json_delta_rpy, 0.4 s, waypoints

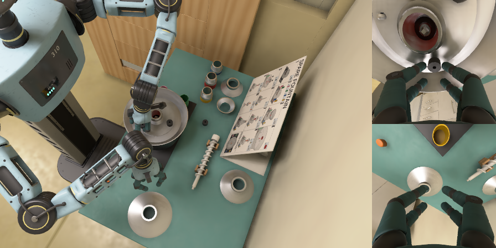R 482 -127 172, 17 -17 -97, 72 70 1, 29, tips 18 -22 131, 19 23 131, -19 22 131, -19 -22 131. L 334 49 142, -17 -17 -97, 72 -70 0, 28, tips 19 22 131, 19 -22 131, -19 -21 131, -19 21 131. Base. Camera 672 -285 1143, -16 38 -91, 91 42 1

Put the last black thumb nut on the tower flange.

{"right": {"position": {"x": 0.1, "y": -0.3, "z": -0.1}, "thumb": {"thumb_x": 0.0, "thumb_y": 0.1, "thumb_z": 0.0}, "index": {"index_x": 0.0, "index_y": -0.8, "index_z": -0.1}, "middle": {"middle_x": 0.0, "middle_y": 0.4, "middle_z": 0.1}, "ring": {"ring_x": 0.0, "ring_y": -0.3, "ring_z": 0.1}}, "left": {"position": {"x": -0.4, "y": -0.2, "z": 20.0}, "grip": 0.26, "thumb": {"thumb_x": 0.4, "thumb_y": -0.2, "thumb_z": 0.2}, "index": {"index_x": 0.0, "index_y": -1.0, "index_z": 0.0}, "middle": {"middle_x": 0.0, "middle_y": -1.5, "middle_z": 0.2}, "ring": {"ring_x": 0.0, "ring_y": 1.8, "ring_z": 0.2}}}
